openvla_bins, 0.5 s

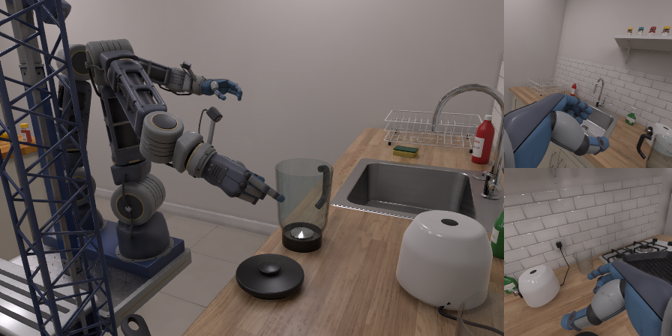R 30 37 667, 79 37 49, 38 33 -86, 48, tips 13 -2 104, 13 81 105, 5 37 62, -8 33 55. L -68 -237 1189, 54 59 -60, -84 35 -42, 44, tips 13 -11 105, 18 -68 105, 3 -68 105, -10 -69 102. Camera 491, -2 -95 -32

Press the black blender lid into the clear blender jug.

121 193 165 113 97 138 153 128 128 128 128 128 128 128 128 128 128 128 128 200 181 96 133 156 156 140 128 128 128 128 128 128 128 128 128 128 128 128
